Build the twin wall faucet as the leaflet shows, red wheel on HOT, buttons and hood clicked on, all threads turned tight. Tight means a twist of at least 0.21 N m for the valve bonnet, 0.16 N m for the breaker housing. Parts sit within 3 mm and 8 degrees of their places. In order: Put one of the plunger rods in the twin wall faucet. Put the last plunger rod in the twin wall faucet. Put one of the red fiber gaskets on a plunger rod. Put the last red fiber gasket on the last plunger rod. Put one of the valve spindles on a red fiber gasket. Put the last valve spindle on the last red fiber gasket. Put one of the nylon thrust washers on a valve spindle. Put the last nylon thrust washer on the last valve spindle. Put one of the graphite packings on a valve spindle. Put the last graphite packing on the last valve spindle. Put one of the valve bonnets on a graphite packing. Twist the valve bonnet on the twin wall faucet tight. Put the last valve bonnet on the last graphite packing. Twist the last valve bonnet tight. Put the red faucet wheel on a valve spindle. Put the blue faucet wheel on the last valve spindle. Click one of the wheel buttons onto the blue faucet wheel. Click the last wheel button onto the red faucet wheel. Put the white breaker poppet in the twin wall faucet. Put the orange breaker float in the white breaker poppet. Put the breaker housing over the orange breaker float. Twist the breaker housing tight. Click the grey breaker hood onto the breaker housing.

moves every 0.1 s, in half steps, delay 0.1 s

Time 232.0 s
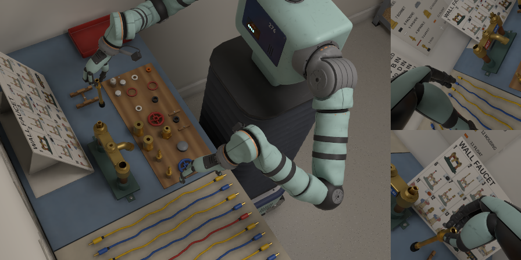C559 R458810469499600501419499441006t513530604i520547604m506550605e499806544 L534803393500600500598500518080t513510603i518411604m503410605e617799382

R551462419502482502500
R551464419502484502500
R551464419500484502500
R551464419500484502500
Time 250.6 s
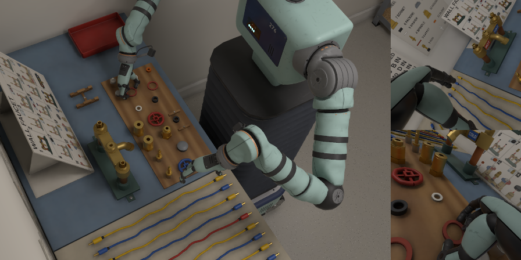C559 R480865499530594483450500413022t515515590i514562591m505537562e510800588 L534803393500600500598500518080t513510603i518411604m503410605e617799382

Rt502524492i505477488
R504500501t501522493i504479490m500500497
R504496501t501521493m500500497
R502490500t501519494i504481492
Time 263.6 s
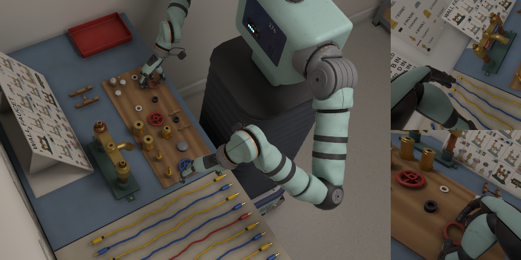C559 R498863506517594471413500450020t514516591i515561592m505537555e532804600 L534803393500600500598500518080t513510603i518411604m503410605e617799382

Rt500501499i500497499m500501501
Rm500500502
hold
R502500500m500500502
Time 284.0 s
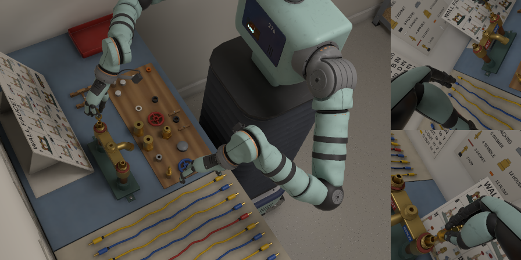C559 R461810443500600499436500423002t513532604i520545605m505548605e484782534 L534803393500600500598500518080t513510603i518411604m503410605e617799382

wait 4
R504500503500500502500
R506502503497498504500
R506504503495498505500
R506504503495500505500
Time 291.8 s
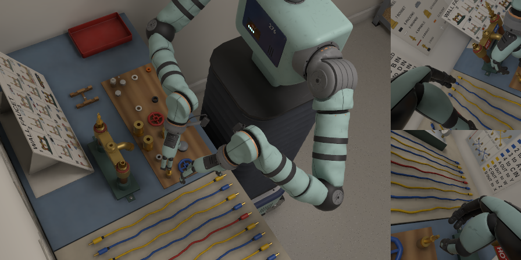C559 R514838420499600500466500406026t513520604i520558605m506559605e503800514 L534803393500600500598500518080t513510603i518411604m503410605e617799382

R500498502500500500500
hold
hold
R499504504
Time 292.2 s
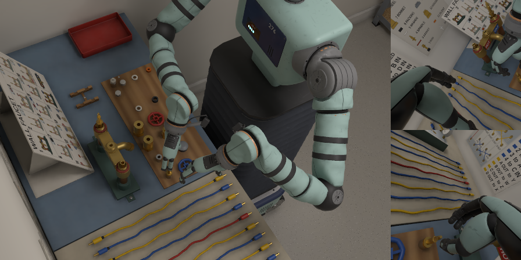C559 R514839420500600500466500406026t513520604i520558605m506559605e503800514 L534803393500600500598500518080t513510603i518411604m503410605e617799382

R501514506
R501528506
R501540506
R501540504
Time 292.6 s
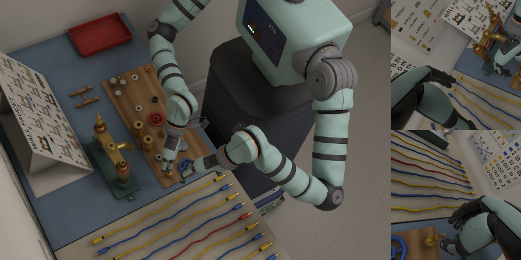C559 R514843421500600500466500406026t513520604i520558605m506559605e504801515 L534803393500600500598500518080t513510603i518411604m503410605e617799382

R500532502
R500520502e502500498
R501512504
R501504504
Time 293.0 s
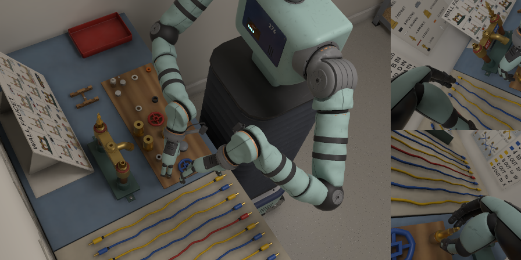C559 R514850421500600500466500406026t513520604i520558605m506559605e505803515 L534803393500600500598500518080t513510603i518411604m503410605e617799382

hold
hold
Rt500504500i500495500m500495500
hold
Rt500504500i500495500m500495500
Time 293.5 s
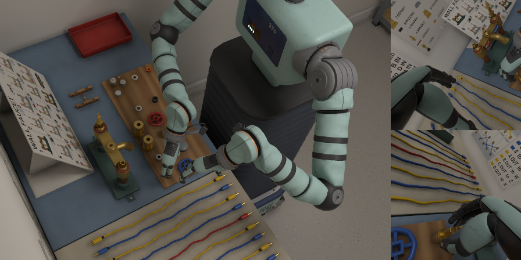C559 R514851421500600500466500406024t513521604i520557605m506558605e505803516 L534803393500600500598500518080t513510603i518411604m503410605e617799382

Rt500504500i500495500m500495500
Rt500504500i500495500m500495500
R500498502t500504500i500495500m500495500
Rt500504500i500495500m500495500
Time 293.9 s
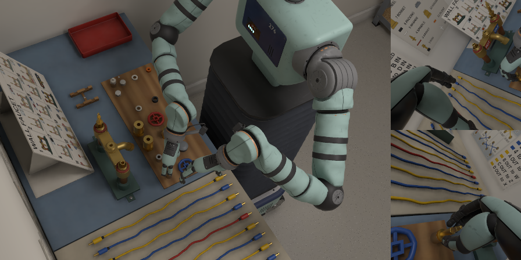C559 R514851421500600500466500406012t513526604i520551605m506551605e505803516 L534803393500600500598500518080t513510603i518411604m503410605e617799382

Rt500504500i500495500m500494500
R502496502t500504500i500494500m500494500
Rt500502499i499498499m500499499
Rt501507498i499498498m499498498
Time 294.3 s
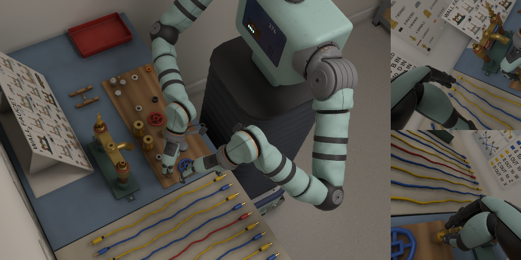C559 R514851421500600500466500406005t513528605i521546606m506546606e505803515 L534803393500600500598500518080t513510603i518411604m503410605e617799382

Rt501511496i498497498m499496497
R502492502t501511496i499496498
R502484502i499494498m500495498
R499474504
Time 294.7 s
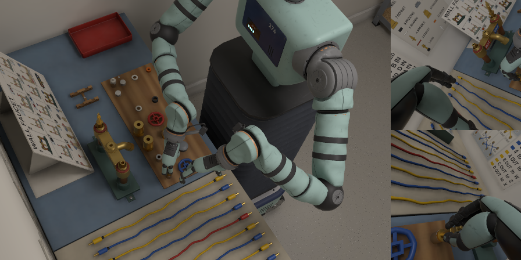C559 R515851421500600500466500406003t513530604i520546605m505546605e505803515 L534803393500600500598500518080t513510603i518411604m503410605e617799382

R498464502m500494497
R492454501
R480444497
R465432492
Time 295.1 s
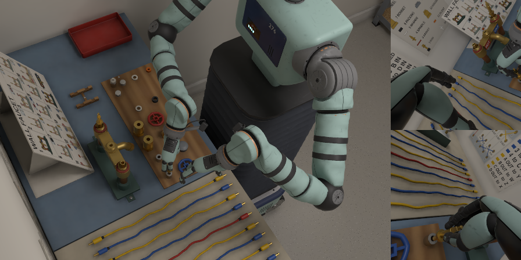C559 R514844421500600500466500406003t513530604i521545605m506546605e503801515 L534803393500600500598500518080t513510603i518411604m503410605e617799382

R451422488
R443418487
R441416487
R441418487
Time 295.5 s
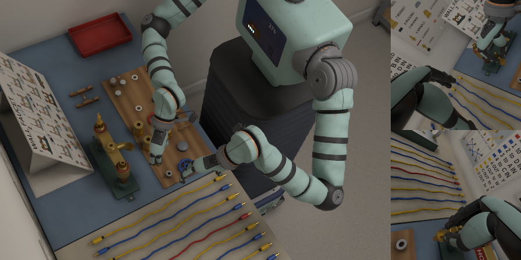C559 R503828418500600500466500406003t513530604i521545605m506546605e498792512 L534803393500600500598500518080t513510603i518411604m503410605e617799382

R436422484
R434436483
R433458485
R443478489
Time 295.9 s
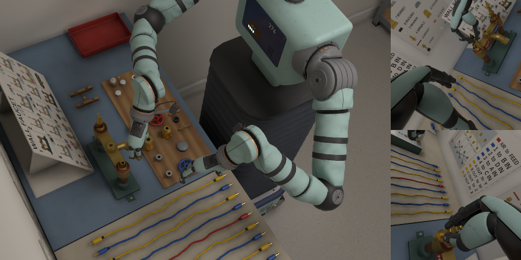C559 R489812413500600500466500406003t513530604i521545605m506545605e493781508 L534803393500600500598500518080t513510603i518411604m503410605e617799382

R462490494
R480496497
R494498501500500502500
hold
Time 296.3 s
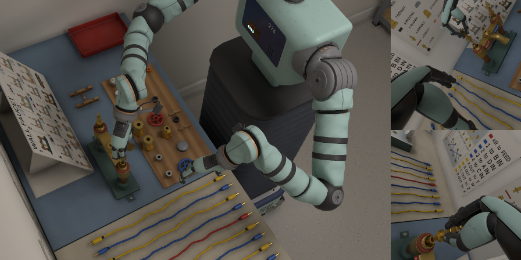C559 R480810411500600500466500406003t513530604i521545605m506545605e493777506 L534803393500600500598500518080t513510603i518411604m503410605e617799382

hold
hold
R501502504497500504500
R503506505495500505500
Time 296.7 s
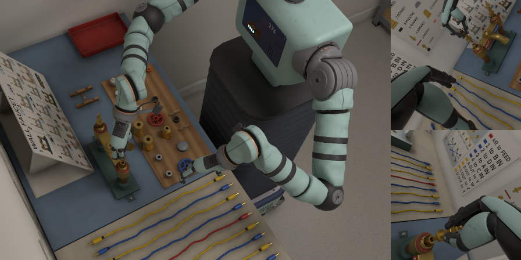C559 R480810411500600500466500406003t513530604i521545605m506545605e493777506 L534803393500600500598500518080t513510603i518411604m503410605e617799382

R503510505
R502514502498500502500
R502516502
R501516504
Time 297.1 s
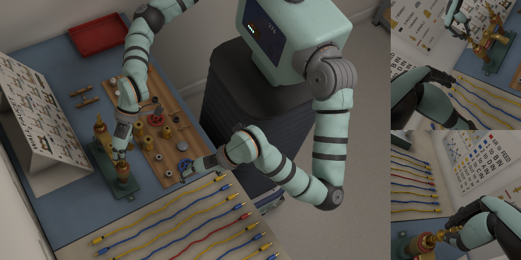C559 R480813411497600498466497406003t513530604i521545605m506545605e493780507 L534803393500600500598500518080t513510603i518411604m503410605e617799382

R501514504
R502512502
hold
hold
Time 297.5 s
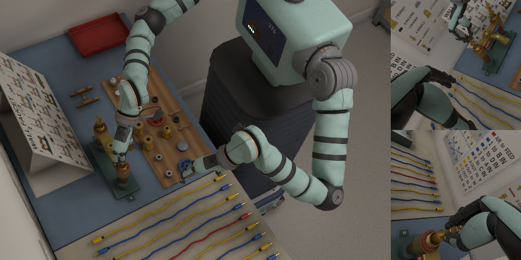C559 R480817411497600498467497406003t513530604i521545605m506545605e494782507 L534803393500600500598500518080t513510603i518411604m503410605e617799382

hold
Rt500505499i499497499m499497499
Rt500499500i500499500m500499500
Ri500501500m500501500
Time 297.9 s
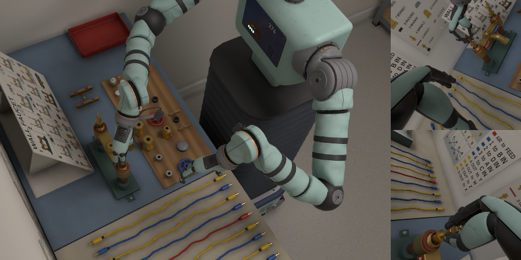C559 R480817411497600498467497406003t513530604i521545605m506546605e494782507 L534803393500600500598500518080t513510603i518411604m503410605e617799382

Rt500499500i500502500m500502500
R499498504t500499500i500503500m500503500
Rt500498500i500503500m500503500
Rt500491500i500510500m500510500
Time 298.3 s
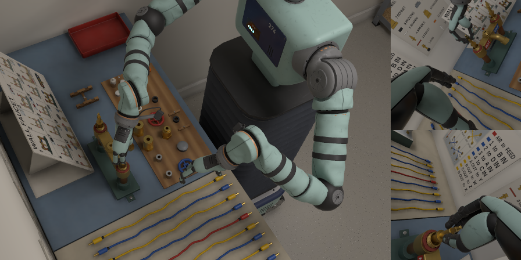C559 R480817411497600498467497406007t513528604i521548605m506548606e494782507 L534803393500600500598500518080t513510603i518411604m503410605e617799382

R502496502t500492500i500510500m500510500
Rt500495500i499508500
hold
hold
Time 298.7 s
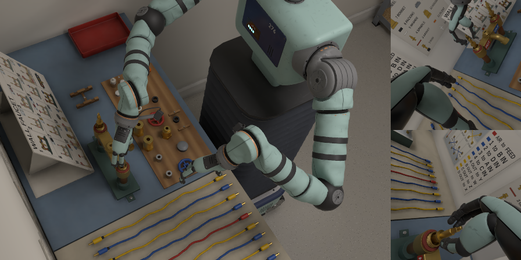C559 R480817411497600498466497406024t513520604i521557605m506558605e494782507 L534803393500600500598500518080t513510603i518411604m503410605e617799382

hold
R501494504
R501486504
R501474504
R502458502
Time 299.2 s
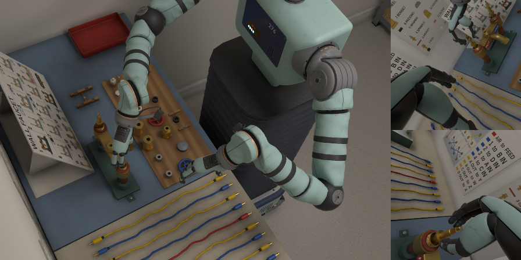C559 R480816411497600498467497406026t513520604i520559605m506559606e494781507 L534803393500600500598500518080t513510603i518411604m503410605e617799382

R502450502
R501448504
R499454504e490472496
R499468504
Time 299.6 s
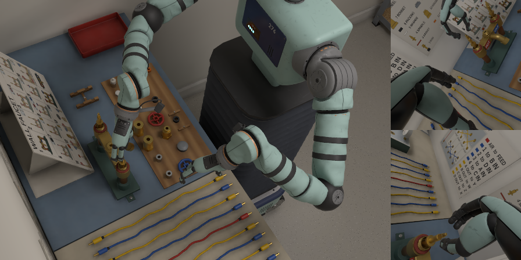C559 R480807411497600498466497406026t513520604i520559605m506559606e492777507 L534803393500600500598500518080t513510603i518411604m503410605e617799382

R502482502
hold
hold
hold
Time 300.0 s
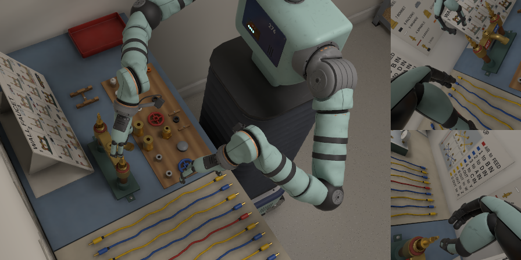C559 R480803411497600498467497406026t513520604i520559605m506559606e491774506 L534803393500600500598500518080t513510603i518411604m503410605e617799382

R501496504t500499500i500502500
Rt500493502i499509502m499493495
Rt500482501i497520501m498481481
Rt500475500i496525499m499480468
Rt500477498i495521497m501488468
Rt500485497i495511497m501496479
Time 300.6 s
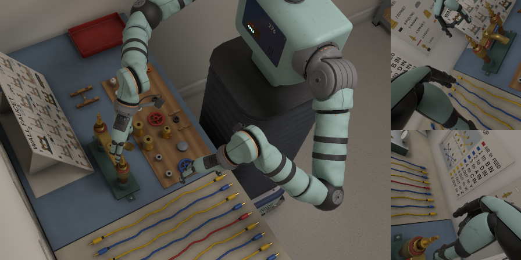C559 R480802411497600498467497406048t513500606i517582606m504538580e491774506 L534803393500600500598500518080t513510603i518411604m503410605e617799382

Rm500498491
Rm500499495
Rm500500496
hold
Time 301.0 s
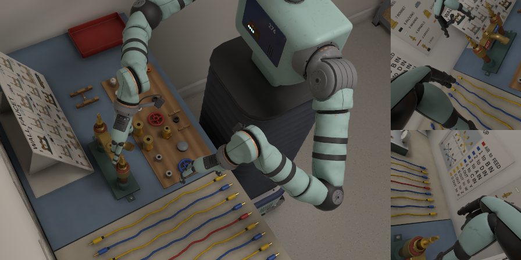C559 R480802411497600498467497406060t513490603i513589604m505536564e491774506 L534803393500600500598500518080t513510603i518411604m503410605e617799382

R501496508t500509500i500495501
R503496519t500513496i500490498
R504500539500502500500t500516489i500489494
R507506560500504498500t500513488i500488488
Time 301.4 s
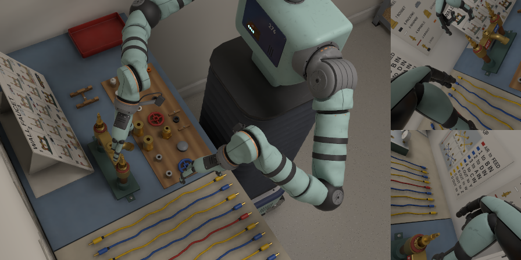C559 R480802413497600498466497406045t513500602i513580604m505537563e491774508 L534803393500600500598500518080t513510603i518411604m503410605e617799382

R508520576499504496500t500511491i500489489
R509538586499504496500t501510496i501490493
R508552588501506496500t500502499i500501500
R509560586501506494500t500503499i500496499m500500499
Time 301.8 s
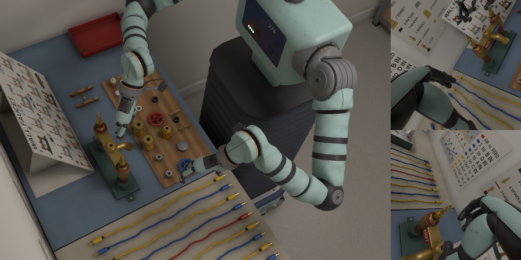C559 R482809430498600496463496407024t513514591i513566592m505537563e487782523 L534803393500600500598500518080t513510603i518411604m503410605e617799382

R509562582501506494500t500502499i500495499m501500500
R509562582501506496500t500501499i501496498m500500499
R509564584501506496500t501503499i501496498m500500498
R509564582501506494500t500501500i500499500m500500501
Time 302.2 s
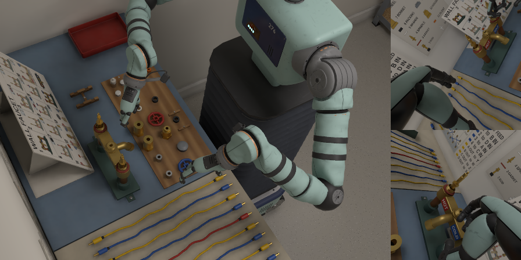C559 R483823448501600496459497409021t513516590i514563591m505537562e488791542 L534803393500600500598500518080t513510603i518411604m503410605e617799382

R507564582t500499500i500498500m500500501
R507564582501504496500t500499501i500500501
R509564582501506496500t500500501
R509564580501506496500t500501500
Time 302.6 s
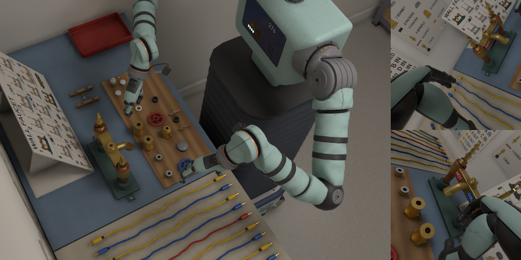C559 R485838466504600496455499411020t513516591i514561591m505537562e494798561 L534803393500600500598500518080t513510603i518411604m503410605e617799382

R509562572501506496500
R507558560501504496500
R505546543500504498500
R502532525
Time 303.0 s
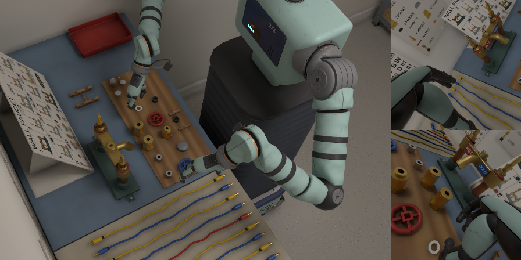C559 R486852481507600496452500412019t513517590i514561592m505537562e502801575 L534803393500600500598500518080t513510603i518411604m503410605e617799382

R502518512
hold
hold
hold
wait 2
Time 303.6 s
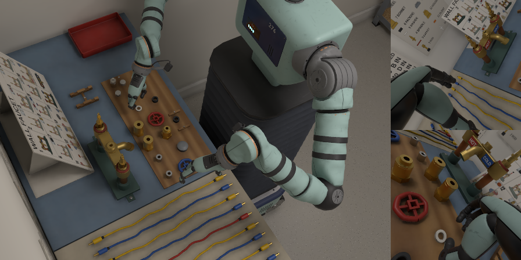C559 R487855483507600496451500413019t513517590i514561592m505537562e504802578 L534803393500600500598500518080t513510603i518411604m503410605e617799382

R500496500
hold
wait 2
R502504500498500498500
R502512498
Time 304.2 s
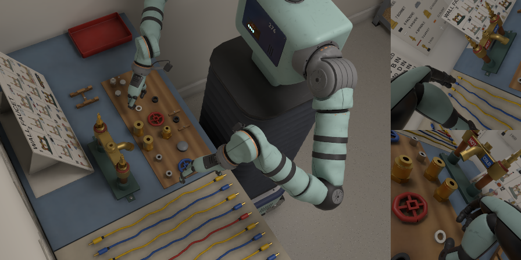C559 R486855483507600496451500413019t513517590i514561592m505537562e504802578 L534803393500600500598500518080t513510603i518411604m503410605e617799382

R502526498
R504534499
R504532501
R502524502
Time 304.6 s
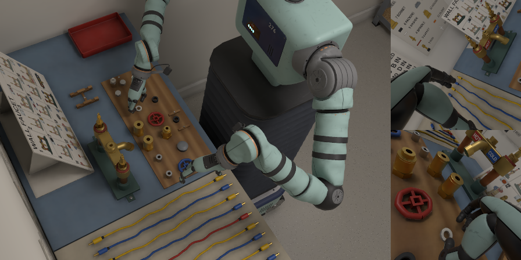C559 R487861482508600495451500413019t513517590i514561592m505537562e506804577 L534803393500600500598500518080t513510603i518411604m503410605e617799382

R502516500
R502512500
hold
R502504502
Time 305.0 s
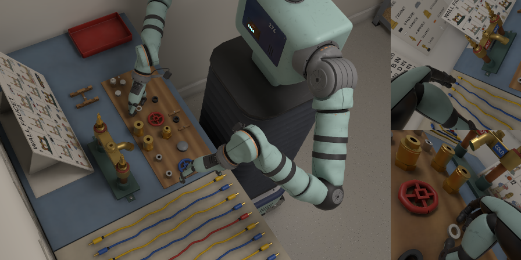C559 R487865482508600495451500413019t513517590i514561591m505537562e507806576 L534803393500600500598500518080t513510603i518411604m503410605e617799382

Rt501504501i500496501
hold
Ri500496501
Rt501503501i501496501
Ri501495500
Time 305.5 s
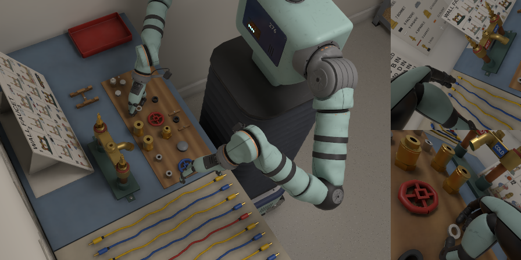C559 R487865482508600495451500413015t514519590i514558591m505537562e507806576 L534803393500600500598500518080t513510603i518411604m503410605e617799382

Rt500503500
Rt500503500i500495500
Rt500504501i500496501
Rt500500501i499500500
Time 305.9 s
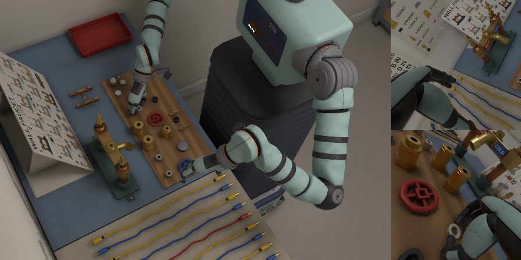C559 R487865482508600495451500413011t514522590i515553591m505537562e507806576 L534803393500600500598500518080t513510603i518411604m503410605e617799382

Rt500502499i500498499m500500499
Rt501504499i501496498m500500497
Rt501505499
R502502502m500500497
R502498500m500500497
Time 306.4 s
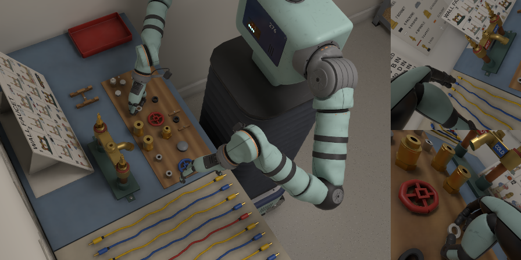C559 R487865482508600495451500413009t514523590i515553591m505537560e507806576 L534803393500600500598500518080t513510603i518411604m503410605e617799382

R500494500t500503499
R500488500
R502484502t500505498i501492497m500500497
R502486502
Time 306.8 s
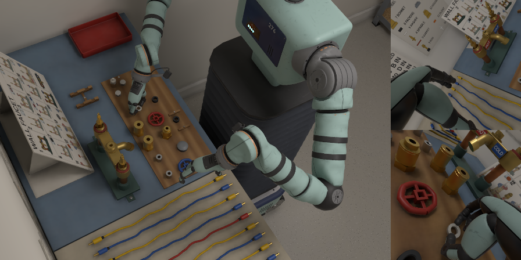C559 R487864482508600496451500413009t515523590i515554591m505537557e507806576 L534803393500600500598500518080t513510603i518411604m503410605e617799382

R502490502
Rt500504498i501494498m500500498
Rt500502499i501496499m500501498
R502498500m500501500
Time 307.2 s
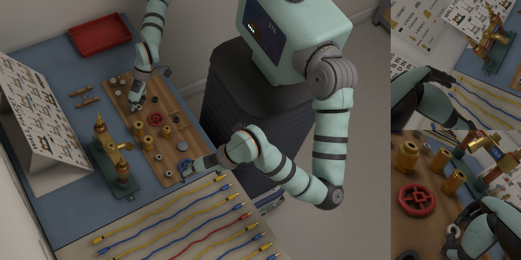C559 R487863482508600495451500413009t515523591i515553592m505537554e506805576 L534803393500600500598500518080t513510603i518411604m503410605e617799382

Rm500500502
R502492498t499501499
R501482494m500499502
R499468482m500500502
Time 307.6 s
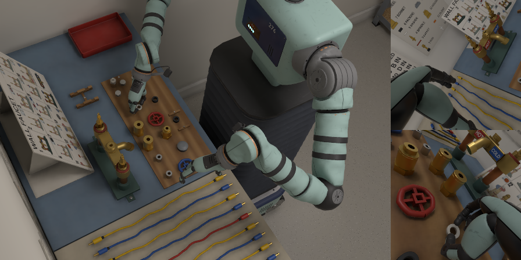C559 R487862482508600495451500413009t514523591i515553592m505537555e506805576 L534803393500600500598500518080t513510603i518411604m503410605e617799382

R495452465500500498500
R494438446
R495430432500500498500
R494428424
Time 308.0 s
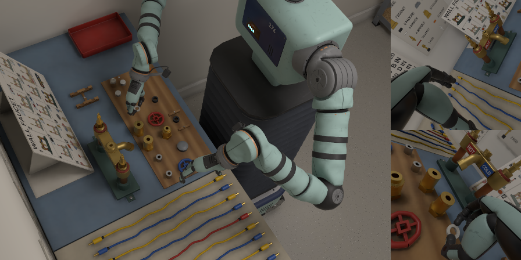C559 R486851472509599496451501413009t514523591i515553592m505537557e501804570 L534803393500600500598500518080t513510603i518411604m503410605e617799382

R492430422500500498500
R492430422i500497499
R492428422498500498500
R492428422t500501499
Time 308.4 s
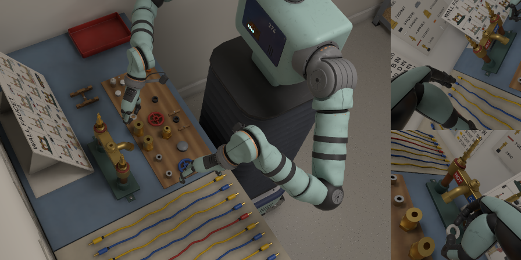C559 R484836455511599496451502413009t514523591i515553592m505537557e494800553 L534803393500600500598500518080t513510603i518411604m503410605e617799382

R494428422m500500501
R494428422500500498500
R492428424
R492432422
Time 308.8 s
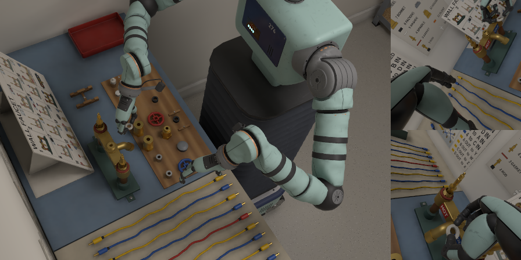C559 R482820437513599496451503413009t514523591i515553592m505537558e489791534 L534803393500600500598500518080t513510603i518411604m503410605e617799382

R493436418498502498500
R492450420
R492476426498500500500
R493496440
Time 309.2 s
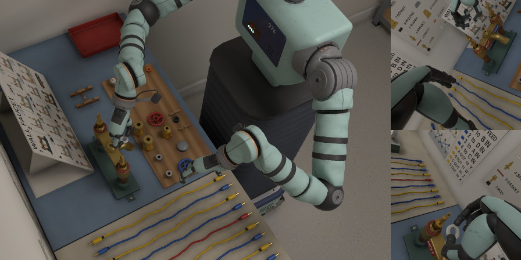C559 R480809418515599497451504413009t514523591i515553592m505537558e489781515 L534803393500600500598500518080t513510603i518411604m503410605e617799382

R496506463
R497506483
R498502498
hold
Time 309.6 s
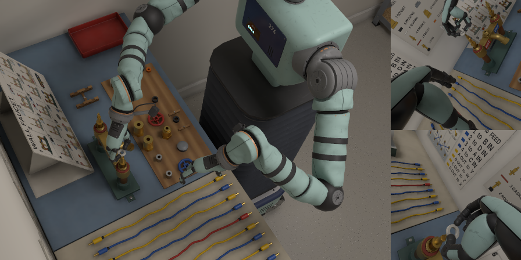C559 R480810410515599496451504413009t514523591i515553592m505537558e493777505 L534803393500600500598500518080t513510603i518411604m503410605e617799382

hold
hold
hold
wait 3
R499498504502500500500
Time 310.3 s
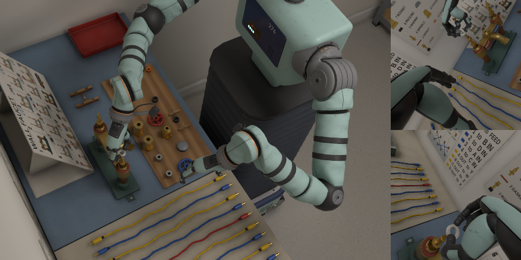C559 R480810410514599496451503413009t514523591i515553592m505537558e494778505 L534803393500600500598500518080t513510603i518411604m503410605e617799382

R501498504504500501500
R501498504506500501500
R501498504510498502500
R504500503514498504500
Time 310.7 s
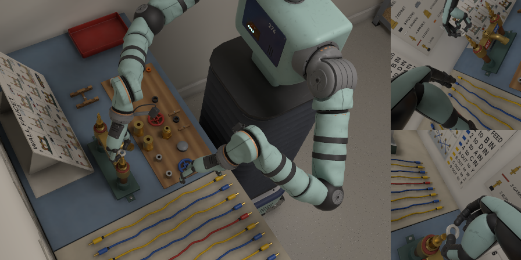C559 R480811410514599499450506413009t514523591i515553592m505537558e494777504 L534803393500600500598500518080t513510603i518411604m503410605e617799382

R504504503514498504500
R501510504510498504500
R501518504
R501526504
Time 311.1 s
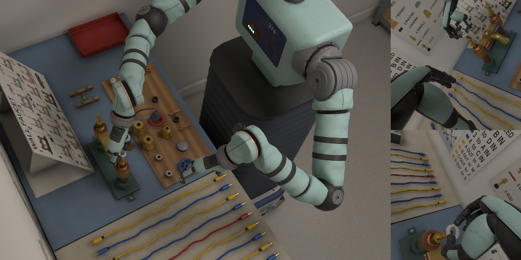C559 R480812411511599508452513413009t514523591i515553592m505537558e496774501 L534803393500600500598500518080t513510603i518411604m503410605e617799382

R502526502
R502526502
R502528502
R502524502
